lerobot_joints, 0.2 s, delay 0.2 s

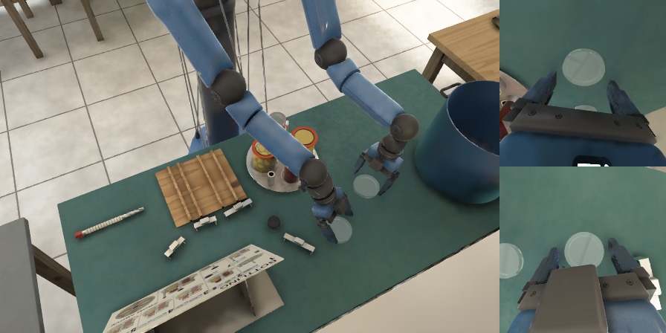R joints -23 38 38 6 -44 -11, 694 57 38, 46 28 -84, 50 -87 -1, 94. L joints 7 27 64 15 -89 -82, 607 225 46, 7 -25 -97, 97 26 0, 94. Torso joints 696. Base. Camera 972 -371 1013, -50 24 -83, 44 90 0
{"right_j1.pos": -22.5, "right_j2.pos": 38.1, "right_j3.pos": 38.3, "right_j4.pos": 6.3, "right_j5.pos": -44.1, "right_j6.pos": -10.5, "right_grip.pos": 100, "left_j1.pos": 7.2, "left_j2.pos": 27.0, "left_j3.pos": 64.0, "left_j4.pos": 14.8, "left_j5.pos": -88.9, "left_j6.pos": -82.0, "left_grip.pos": 100, "t1.pos": 695.9, "forward.pos": 0.0, "left.pos": 0.0, "turn_left.pos": 0.0}

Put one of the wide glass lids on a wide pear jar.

{"right_j1.pos": -22.6, "right_j2.pos": 41.1, "right_j3.pos": 28.9, "right_j4.pos": 7.1, "right_j5.pos": -37.8, "right_j6.pos": -11.6, "right_grip.pos": 100, "left_j1.pos": 7.2, "left_j2.pos": 27.0, "left_j3.pos": 64.1, "left_j4.pos": 14.8, "left_j5.pos": -88.9, "left_j6.pos": -82.0, "left_grip.pos": 100, "t1.pos": 695.9, "forward.pos": -0.1, "left.pos": 0.0, "turn_left.pos": 0.0}
